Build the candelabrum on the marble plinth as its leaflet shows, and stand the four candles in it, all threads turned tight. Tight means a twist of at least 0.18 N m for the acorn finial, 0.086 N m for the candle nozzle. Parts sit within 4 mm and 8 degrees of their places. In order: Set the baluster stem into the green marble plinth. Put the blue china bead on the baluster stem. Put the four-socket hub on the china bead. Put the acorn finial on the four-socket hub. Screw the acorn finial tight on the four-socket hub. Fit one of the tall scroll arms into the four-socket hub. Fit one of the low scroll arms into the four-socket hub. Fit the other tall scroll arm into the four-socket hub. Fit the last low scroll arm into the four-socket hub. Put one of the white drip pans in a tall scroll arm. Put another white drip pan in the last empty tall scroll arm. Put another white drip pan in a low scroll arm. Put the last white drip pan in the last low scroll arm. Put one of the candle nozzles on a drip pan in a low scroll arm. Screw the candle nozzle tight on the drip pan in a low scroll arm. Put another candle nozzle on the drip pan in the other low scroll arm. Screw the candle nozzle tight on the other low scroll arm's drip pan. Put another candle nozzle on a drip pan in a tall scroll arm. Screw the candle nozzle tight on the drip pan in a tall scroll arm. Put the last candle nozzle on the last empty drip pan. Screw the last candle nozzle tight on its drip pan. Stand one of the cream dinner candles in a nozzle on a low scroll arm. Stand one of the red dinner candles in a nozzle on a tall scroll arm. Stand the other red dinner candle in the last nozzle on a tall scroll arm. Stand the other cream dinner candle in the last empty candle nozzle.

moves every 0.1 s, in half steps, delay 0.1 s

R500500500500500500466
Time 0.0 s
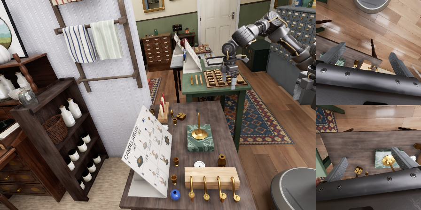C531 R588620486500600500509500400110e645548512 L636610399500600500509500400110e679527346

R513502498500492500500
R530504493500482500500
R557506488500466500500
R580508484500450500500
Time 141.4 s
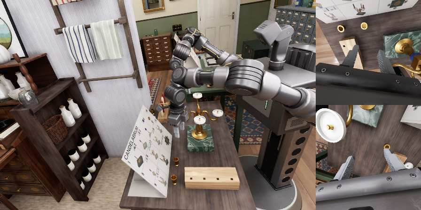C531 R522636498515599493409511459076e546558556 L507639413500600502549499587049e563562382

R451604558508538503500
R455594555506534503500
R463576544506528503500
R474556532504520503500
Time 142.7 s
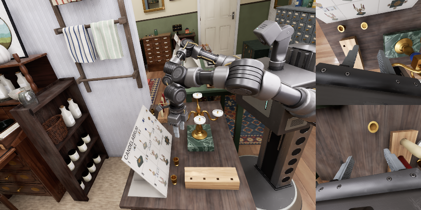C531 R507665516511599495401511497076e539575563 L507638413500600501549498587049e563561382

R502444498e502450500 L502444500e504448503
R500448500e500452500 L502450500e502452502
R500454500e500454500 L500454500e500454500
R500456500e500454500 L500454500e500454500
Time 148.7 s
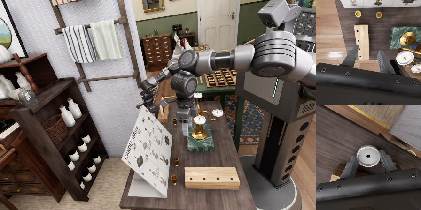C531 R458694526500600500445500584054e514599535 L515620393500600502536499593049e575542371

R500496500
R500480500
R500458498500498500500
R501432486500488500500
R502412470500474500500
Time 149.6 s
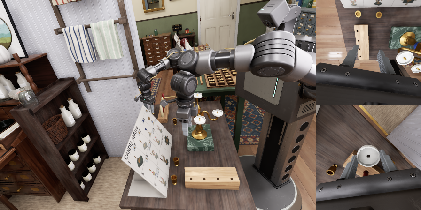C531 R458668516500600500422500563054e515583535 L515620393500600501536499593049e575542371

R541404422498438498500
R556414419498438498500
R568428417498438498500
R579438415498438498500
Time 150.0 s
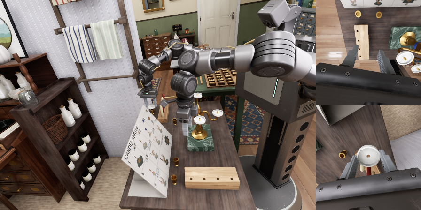C531 R467650501501600500403501525054e517568533 L515620393500600502536499593049e575542371

R587448416498440498500e520442493
R593456416498440498500e521438486
R597460416498442498500e520444479
R597462416498442498500e517454475
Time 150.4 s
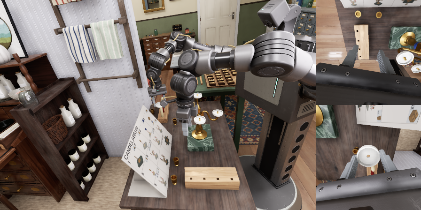C531 R484639485502600500401502483054e521556531 L515620393500600502536499593049e575542371

R597464418498444498500e516462470
R590468423496448497500e512466466
R575482435498456498500
R558496450498468498500
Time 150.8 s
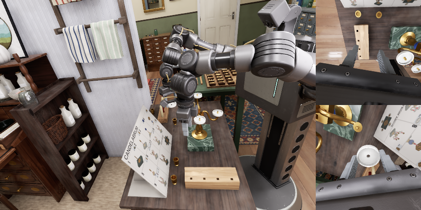C531 R503632469502600500415502448054e524548526 L515620393500600502536499593049e575542371

R534516470498482498500
R512528488
R500524498498498500500
hold
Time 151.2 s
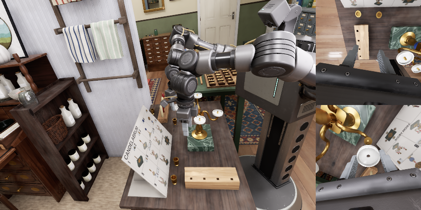C531 R509636464503600500421502438054e524547521 L515620393500600502536498593049e575542371

hold
hold
hold
R509502485
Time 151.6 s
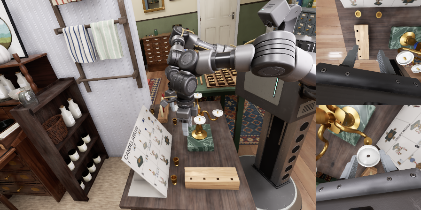C531 R509636464503600499421502438054e523548522 L515620393500600502536499593049e575542371

R515504474
R518506469
R515508474
R509514485
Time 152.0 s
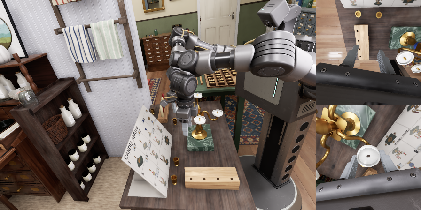C531 R511637459503600499421502438054e523548518 L515620393500600502536499593049e575542371

R503520494
R500522500
R500522502
R500522500
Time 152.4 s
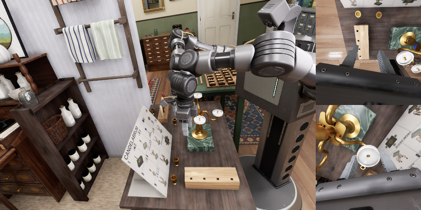C531 R512641458503600499421502438054e522551516 L515620393500600501536499593049e575542371

R502520500
R502512500
hold
hold
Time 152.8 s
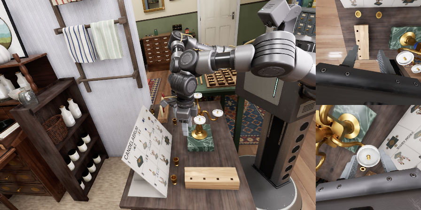C531 R512644458503600499421502438054e521553516 L515620393500600502536499593049e575542371

hold
R500500500500500500514
hold
R500500500
hold
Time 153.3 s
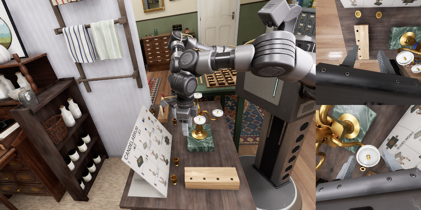C531 R512644458503600499421502438068e521553516 L515620393500600502536499593049e575542371

R500490500
R500472500
R495450503502502500481
R490432512502506500500
R472446531500518500500
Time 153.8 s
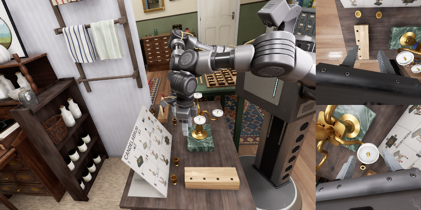C531 R512639458503600500421502439068e522550516 L515620393500600502536499593049e575542371

R448484562500534500500e505496548
R429524585502544500500e496520556
R419540595502550500500e491532557
R419544597502552502500
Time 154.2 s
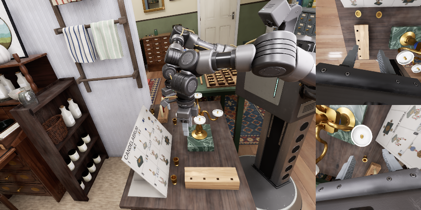C531 R503634469503600499411502455063e524548524 L515619393500600502536499593049e575542371

R423542596502552502500
R423540596502550502500
R423540596502550500500
R423544596502552502500
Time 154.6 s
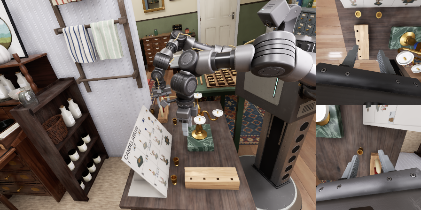C531 R489642485502600499401502485049e522557535 L515620393500600502536499593049e575542371

R425546596502552502500
R427546596502552502500
R431546599502554502500
R439550600502554502500
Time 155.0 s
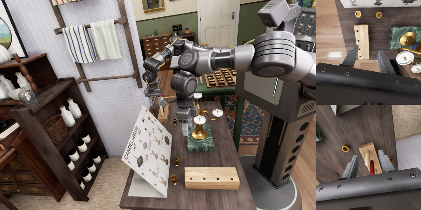C531 R472652507502600499403502525049e520565540 L515620393500600502536499593049e575542371

R446556604502554502500
R458562604502552502500
R476566605502552502500
R491566594502546502500
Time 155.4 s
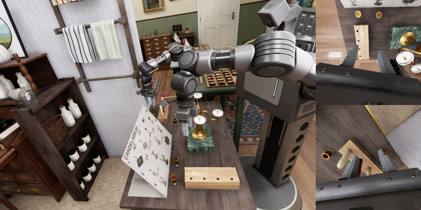C531 R461663528501600500419501559049e518576543 L515620393500600502536499593049e575542371

R498562575502536502500
R501554547500524502500
R500546522
R499532506
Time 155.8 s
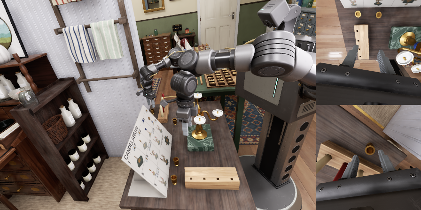C531 R460675543500600500437500578049e518586548 L515619393500600501536499593049e575542371

R500516498
hold
hold
hold
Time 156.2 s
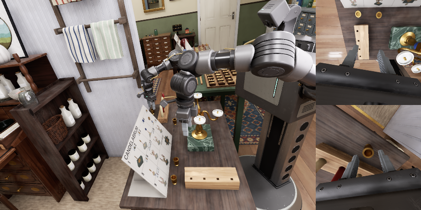C531 R460680544500600500438500579049e518588548 L515620393500600502536499593049e575542371

R500510500
R498522498e497526495
R500534498e498538491
R500540500e496536489 Le500500500
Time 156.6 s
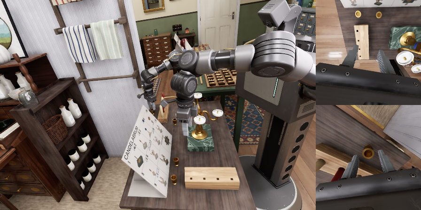C531 R459682544500600500438500578049e518590548 L515620393500600502536499593049e575542371

R500538500
R502534500502500500468
R500514500
R500506500
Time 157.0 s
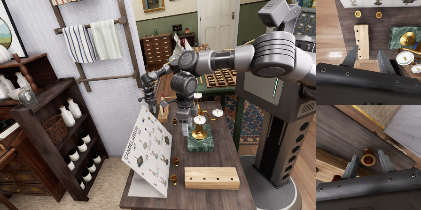C531 R459689544500600500438500578049e517596546 L515620393500600502536499593049e575542371

R500500500
hold
hold
R502496500
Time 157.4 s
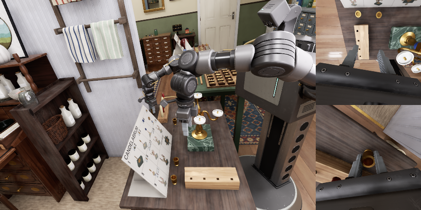C531 R459690544500600500438499579028e517597546 L515620393500600502536499593049e575542371

R500478498
R499456494500496500500
R499428473500478500500
R501410451500456498500
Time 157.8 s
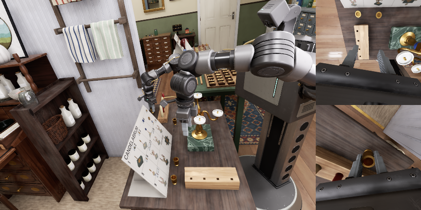C531 R459685543500600500436500577028e518594547 L515620393500600501536499593049e574542371

R500398425498436498500
R505400409498424498500
R519408400500416498500
R535416397500414498500
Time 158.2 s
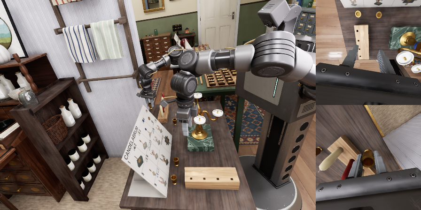C531 R460665528500600500409500541028e517581543 L515620393500600502536499593049e574542371

R554426394498414498500
R564432394498414498500
R571438393498414498500
R574442396498416498500
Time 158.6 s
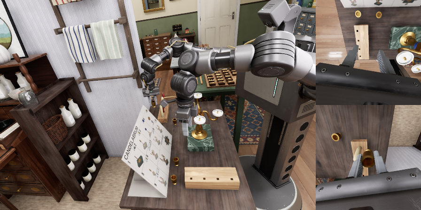C531 R471650507501600501402501483028e519567540 L515620393500600501536499593049e574542371

R579446393496416497500
R582450395496418497500
R585452394496416497500e513448454
R585452394498416498500
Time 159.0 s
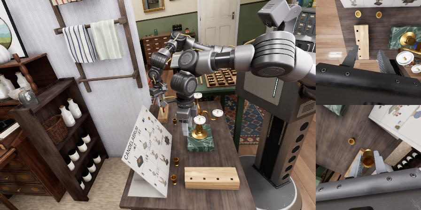C531 R486640487502600500427501431028e522557535 L515620393500600502536499593049e574542371

R584452396496418497500
R582454397496422497500
R572466410496430497500
R558482427498442498500
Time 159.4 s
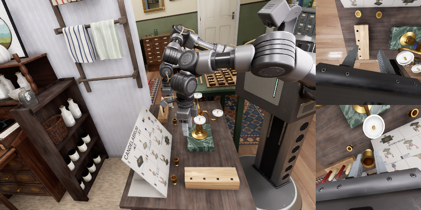C531 R503631466502600500475501403028e525547524 L515620393500600502536499593049e575542371

R534506458498466498500
R514524480498486500500
R503524496
R500512502
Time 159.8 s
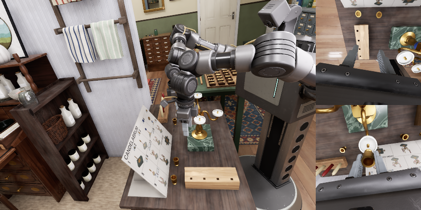C531 R509632459503600500497500400028e525545516 L515620393500600502536498593049e575542371

hold
hold
hold
R502500498
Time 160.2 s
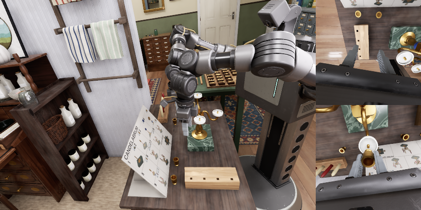C531 R509633459503600500496500400028e524546516 L515620393500600502536499593049e575542371

R506502499
R509504498
R511504498
R511504498
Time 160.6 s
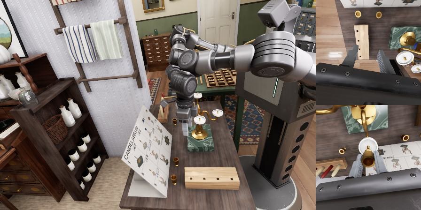C531 R510634459503600500496500400028e524546516 L515620393500600502536499593049e575542371

R509506498
R504508499
R502510498
R500510500
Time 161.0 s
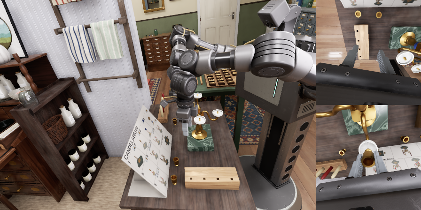C531 R512635458503600500496500400028e524547516 L515620393500600502536499593049e575542371

R500512500
R500512500
R502510500
R502510500
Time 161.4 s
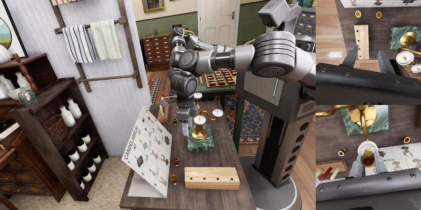C531 R511637458503600500496500400028e523548516 L515620393500600502536499593049e575542371

R502510500
R500508500
R500498500
R502498500
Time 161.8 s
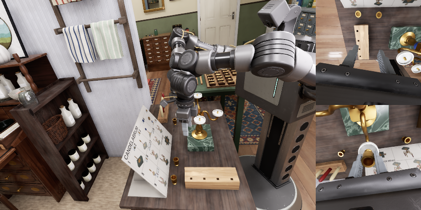C531 R511639458503600500496500400028e523549516 L515620393500600502536499593049e575542371

hold
hold
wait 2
R502498500500532498500
R502498500502566498500
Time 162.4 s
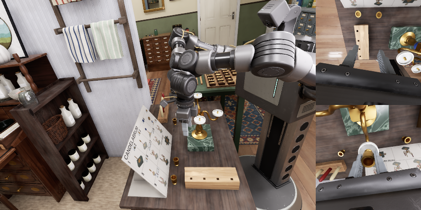C531 R512639458503600500496500400028e523549516 L515620393500600502536499593049e575542371

R502500500502600498500
R502500498504616499500e496508501
R502498500504624499500e502496498
R502498498504626499500
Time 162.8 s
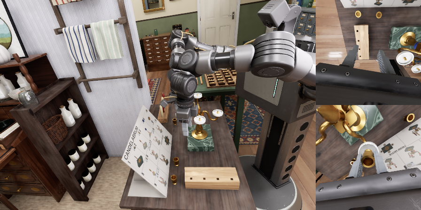C531 R512639458503600500440502420028e522551517 L515620393500600502536499593049e575542371

R502498498504628499500e498506502
R502500500504628499500e502496500
R502498500504628499500
R502498500504628501500e498504502
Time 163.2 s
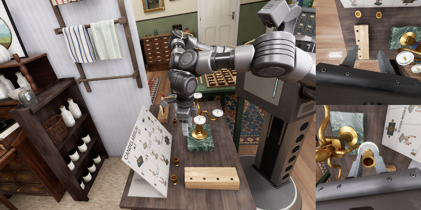C531 R512639458503600500400503494028e522551516 L515620393500600502536499593049e575542371

R502498498504628499500e500498500
R502500500502626498500e503494496
R502498498504626499500
R502498500504628499500e500500500
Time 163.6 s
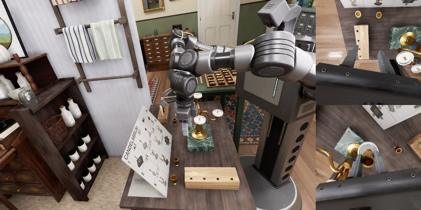C531 R512639458503600500432502573028e522551516 L515620393500600502536499593049e575542371

R500498498504628499500e502496498
R500498500504628499500
R500498500504626499500e498506502
R500500500504626499500e502494500
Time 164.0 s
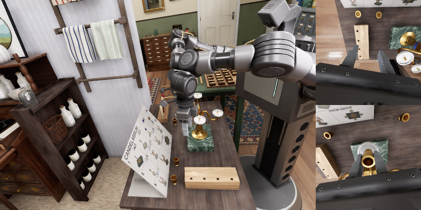C531 R512639458503600500513500599028e522551516 L515620393500600502536498593049e575542371

R500498500504626499500
R500498498504628501500e498504502
R500498500504630499500e502496500
R500500500504628499500
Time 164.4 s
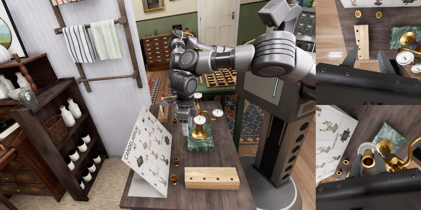C531 R512639458503600500585498553028e521552516 L515620393500600502536499593049e575542371

R500498500504628499500e498504500
R500498500504628499500e502496498
R500500500504628499500e504494499
R500498500504622501500
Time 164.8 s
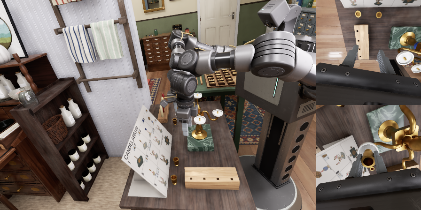C531 R512639458503600500595497468028e522551516 L515620393500600502536499593049e575542371

R502498500504606501500
R502500500502580498500
R502500500500546498500e498502502
hold
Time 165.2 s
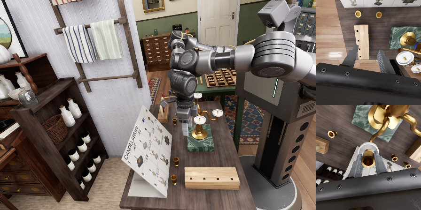C531 R512639458503600500549499413028e521553516 L515620393500600502536499593049e575542371

R502498500
hold
hold
R502500500500500500510
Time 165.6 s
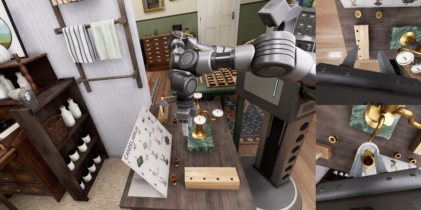C531 R512639458503600500543498410028e521552517 L515620393500600502536499593049e574542371

hold
hold
hold
R500500500500484500500
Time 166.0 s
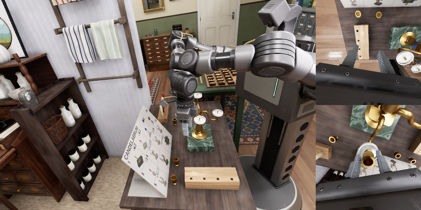C531 R512639458503600500542498409038e521552517 L515620393500600502536499593049e575542371

R500500500498452500500
R500498500498420500500
R500498500498394500500e509484496
R500500500496380501500
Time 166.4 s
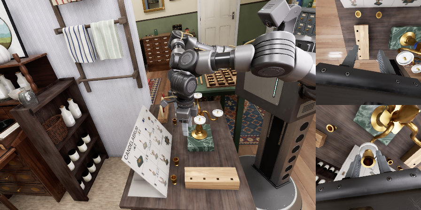C531 R512639458503600500573497432038e521552517 L515620393500600502536499593049e575542371

R500500498496374501500
R502500500496372499500e509480496
R502500500496372499500
R500498500496372501500
